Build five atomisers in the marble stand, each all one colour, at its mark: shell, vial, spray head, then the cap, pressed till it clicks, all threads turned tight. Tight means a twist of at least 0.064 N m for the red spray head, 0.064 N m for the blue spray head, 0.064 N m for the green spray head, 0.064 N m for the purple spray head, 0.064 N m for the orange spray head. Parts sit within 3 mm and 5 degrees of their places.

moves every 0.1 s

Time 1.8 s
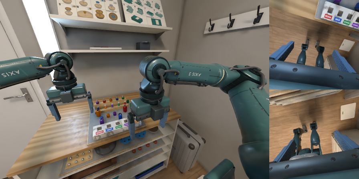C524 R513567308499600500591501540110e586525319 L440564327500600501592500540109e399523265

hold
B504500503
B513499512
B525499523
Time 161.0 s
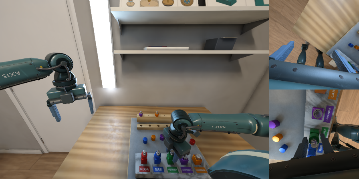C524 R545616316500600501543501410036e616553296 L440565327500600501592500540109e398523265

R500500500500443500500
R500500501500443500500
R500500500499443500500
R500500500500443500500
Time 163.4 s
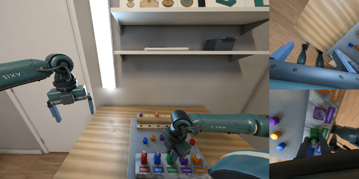C524 R545617316500600500530500405027e616553296 L440566327500600501592500540109e398523265

R500501500501558500500
R500501500500557500500
R500501501500556500500
R500501500500557500500
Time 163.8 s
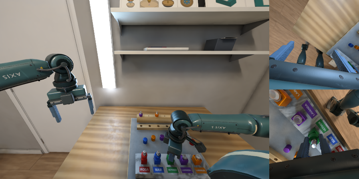C524 R545617316500600500446500416027e616553296 L440566327500600501592500540109e398523265

R500501500500557500500
R500501500500557500500
R500501500500557500500
R500501500500557500500
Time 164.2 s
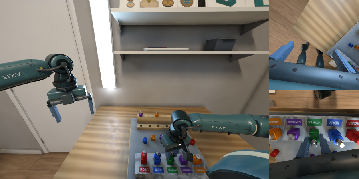C524 R545617316500600500401500488027e616554296 L440566327500600501592500540109e398523265

R500501500500557500500
R500501500500557500500
R500501500500558500500e500498502
R500501500500557500500
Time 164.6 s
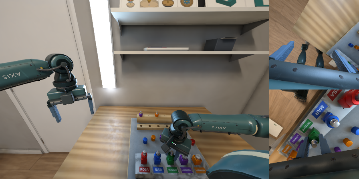C524 R545617316500600501427500569027e616553296 L440566327500600501592500540109e398523265

R500500500500557500500
R500501500500554500500
R500501500500533500500
R500500500500511500500
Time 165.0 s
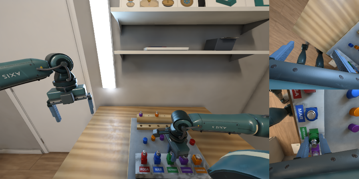C524 R545617316500600501491499600027e616553296 L440566327500600501592500540109e398523265

hold
hold
R500500500500484500510
R500500500500467500509
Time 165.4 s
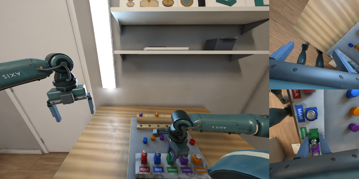C524 R545617316500600501483499599031e616553295 L440566327500600501592500540109e398523265

R500500500500455500500
R500500500500447500500
R500500500500443499500
R500500500500443499500
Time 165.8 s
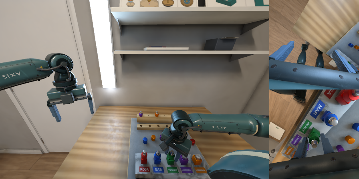C524 R545617316500600501419500558036e616553296 L440566327500600501592500540109e398523265

R499500501500444500500
R500500500500443500500
R500500500500443500500
R500500500500443500500
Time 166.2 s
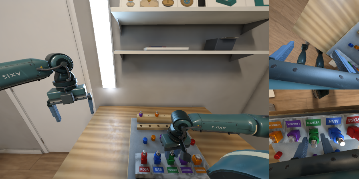C524 R545617316500600501403501476036e616554296 L440566327500600501592500540109e398523265

R500500500500443500500
R500500500500443500500e500497502
R500500500500443500500
R500500500500444500500
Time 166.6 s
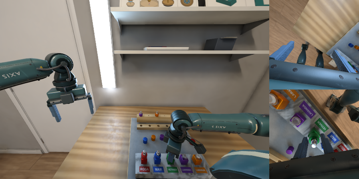C524 R545617317500600501457501410036e616552296 L440565327500600501592500540109e398523265

R500501499500444499500
R500500500500443500500
R500500501499443500500
R500500501500444500500
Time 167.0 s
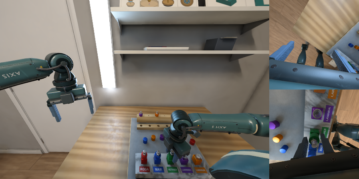C524 R545617317500600501541500409036e616553296 L440565327500600501592500540109e398523265

R500500500500443500500
R500500499500443500500
R500500500500443500500
R500500500500444500500
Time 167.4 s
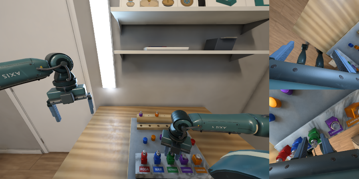C524 R545617316500600501596500473036e616553296 L440565327500600501592500540109e398523265

R500500500500443499500
R500500500500443499500
R500500500500443500500
R500500500500447500500
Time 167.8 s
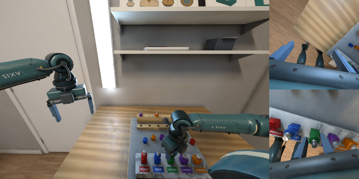C524 R545617316500600501583499556036e616553296 L440565327500600501592500540109e398523265

R500500500500467500500
R500500500500489500500
hold
hold
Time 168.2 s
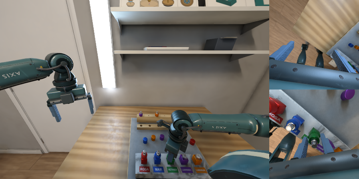C524 R545617316500600501563499578036e616553296 L440565327500600501592500540109e398523265

R500500500500516500485
R500500500500533500500
R500500500500545500500
R500500500500553500500
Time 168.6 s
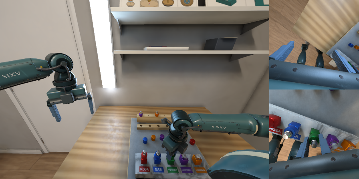C524 R545617316500600501590499544027e616553296 L440565327500600501592500540109e398523265

R500500500500556500500
R500500500500557500500
R500500500500557500500
R500500500500557501500
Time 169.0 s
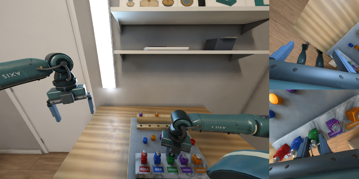C524 R545617316501600501592500460027e616554296 L440565327500600501592500540109e398523265

R500500500500557501500
R499500500500557500500
R499500500500557500500
R499500500501556500500
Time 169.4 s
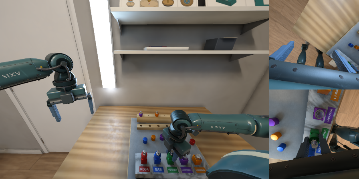C524 R545617316501600500529500404027e616554296 L440565327500600501592500540109e398523265

R500500500501557501500
R500500500500557501500
R500500500500557500500
R500500500500557500500
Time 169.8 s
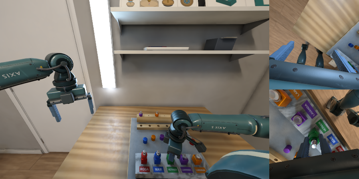C524 R545617316501600500445501416027e616554296 L440565327500600501592500540109e398523265

R500500500500557500500
R500500500500557500500
R500500500501557500500e500497501
R500500500501557500500
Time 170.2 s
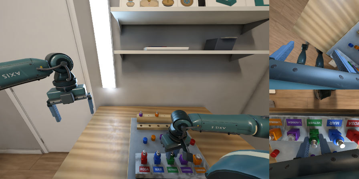C524 R545617316500600501401500489027e616554296 L440565327500600501592500540109e398523265

R500500501500556500500
R500501501500556500500
R500500500500557500500
R500500500500557500500
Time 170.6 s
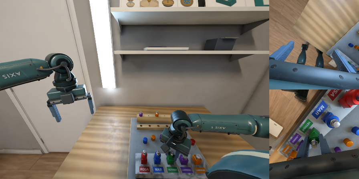C524 R545617316500600500427500569027e616554296 L440566327500600501592500540109e398523265

R500500500500557500500
R500500500500553500500
R500500500500532500500
R500500500500511500500
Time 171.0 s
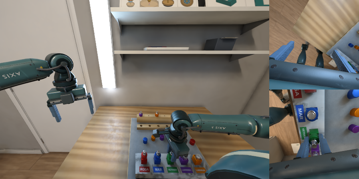C524 R545617316500600500490500599027e616554295 L440566327500600501592500540109e398523265

hold
hold
R500500500500484500510
R500500500500467500509
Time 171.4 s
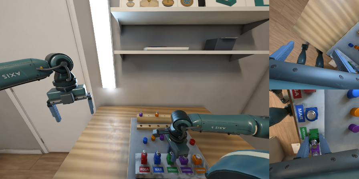C524 R545617316500600500482500598028e616554296 L440566327500600501592500540109e398523265

R500500500500455500500
R500500500500447500500
R500500500500444500500
R500500500500443500500
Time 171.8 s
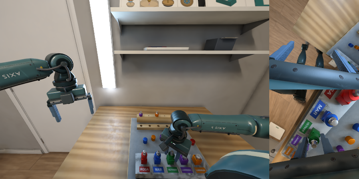C524 R545617316500600500425500567036e616554296 L440566327500600501592500540109e398523265

R500500500500443500500
R500500500500443500500
R500500500500443500500
R500500500500443500500
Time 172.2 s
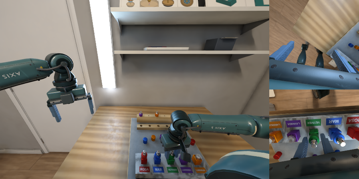C524 R545617316501600500403501475036e616555296 L440566327500600501592500540109e398523265

R500500500500443500500e500496502
R500500500500444500500
R500500500500444500500
R500500499500443500500
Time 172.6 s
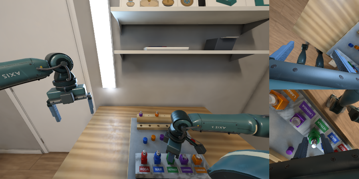C524 R545617316501600501456501410036e616553296 L440565327500600501592500540109e398523265

R500500500500442500500
R500500501500443500500
R500500501500444500500
R500500500500443499500
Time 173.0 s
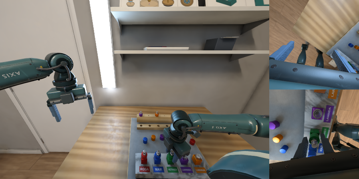C524 R545617317500600501541501409036e616553296 L440565327500600501592500540109e398523265

R500500500500443499500
R500500500499443500500
R500500500499442500500
R500500500500443500500
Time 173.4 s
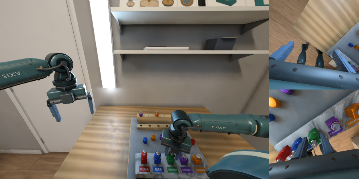C524 R545617316500600500597500474036e616554296 L440565327500600501592500540109e398523265

R500500500500443500500
R500500500500443500500
R500500500500443500500
R500500500500447500500
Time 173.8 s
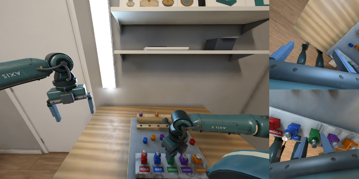C524 R545617316500600501582500557036e616554295 L440565327500600501592500540109e398523265

R500500500500468500500
R500500500500489500500
hold
hold
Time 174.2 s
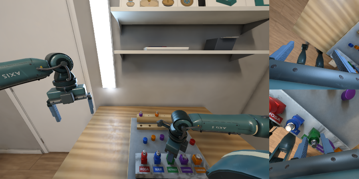C524 R545617316500600500562500578036e616554295 L440565327500600501592500540109e398523265

R500500500500515500485
R500500500500531500500
R500500500500543500500
R500500500500550500500
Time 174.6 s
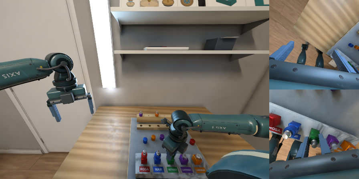C524 R545617316500600501588500547027e616554295 L440565327500600501592500540109e398523265

R500500500500553500500
R499500500500554500500
R499500500500553500500e500498502
R500500500500554500500
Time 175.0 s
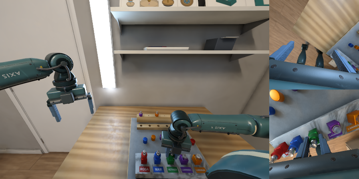C524 R545617316501600501595499468027e616554296 L440565327500600501592500540109e398523265

R500500500500554501500
R500500500500554501500
R500500500500554500500
R499500500500554500500
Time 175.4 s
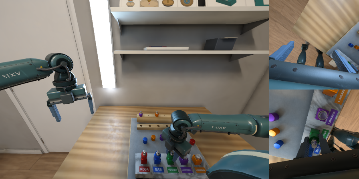C524 R545617316500600500549500413027e616554296 L440565327500600501592500540109e398523265

R499500500501554500500
R500500500501554500500
R500500500500554501500
R500500500500554501500
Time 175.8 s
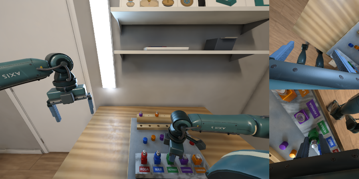C524 R545617316500600500459500409027e616554296 L440566327500600501592500540109e398523265

R500500500500553500500
R500500500500551500500
R500500500500543500500
R500500500501534500500
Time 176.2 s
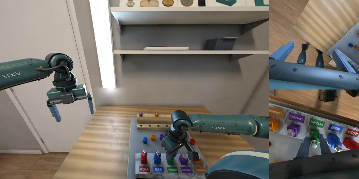C524 R545617316500600500408500461027e616554295 L440565327500600501592500540109e398523265

R499500501501529500500
R499500501500528500500
R500500500500528500500
R500500500500527500500
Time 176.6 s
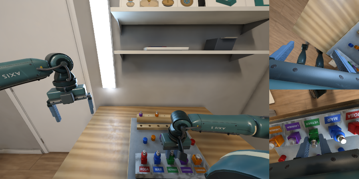C524 R545617316500600501400500503028e616555296 L440565327500600501592500540109e398523265

R500500500500517500500
R500500500500506500500
hold
hold
R500500500500500500513
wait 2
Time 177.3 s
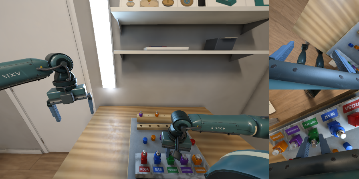C524 R545617316500600501402500518027e616555296 L440565327500600501592500540109e398523265

hold
hold
hold
hold
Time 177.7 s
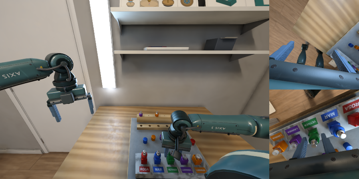C524 R545617316500600501402500518040e616555295 L440565327500600501592500540109e398523265

hold
R500496500
R500489500
R500482500
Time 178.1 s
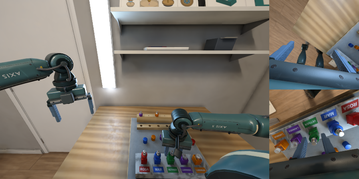C524 R545615316500600501402500518040e616554295 L440566327500600501592500540109e398523265

R500476500
R497473507500489500500
R492473520500470500500
R487480532500456500500
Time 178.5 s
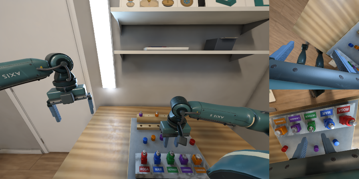C524 R543602322500600501401500488040e615554298 L440565327500600501592500540109e398523265

R484491541500449500500
R482499546500447500500
R481500547500448499500
R481501547500448499500e470509526
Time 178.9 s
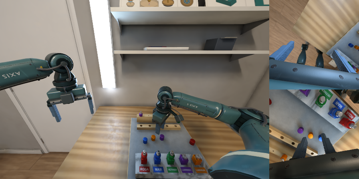C524 R535601342500600500439500420040e603561310 L440565327500600501592500540109e398523265

R481501547501447500500e469504524
R482500548501447500500
R482500548501447500500
R482501547501447500500
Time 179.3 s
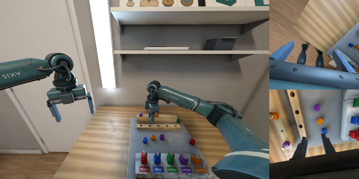C524 R527601363500600499516499401040e589562321 L440565327500600501592500540109e398523265

R482501547501447500500
R482501547500448500500e462486518
R482502547500449500500e461478516
R483505545501451500500e458483513
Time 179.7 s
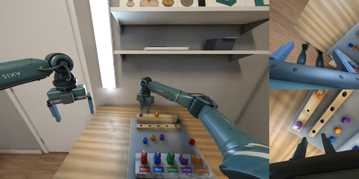C524 R520601381500600498575499434040e572557329 L440565327500600501592500540109e398523265

R485511541502453500500e457493509
R489516533502459500500e463497505
R494519520501468500500e474504502
R498516509501480500500e489505500
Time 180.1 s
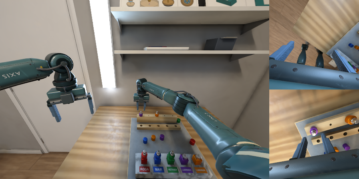C524 R515608395500600499600500494040e555556332 L440566327500600501592500540109e399523264

R500509503501491500500
hold
hold
R501506500
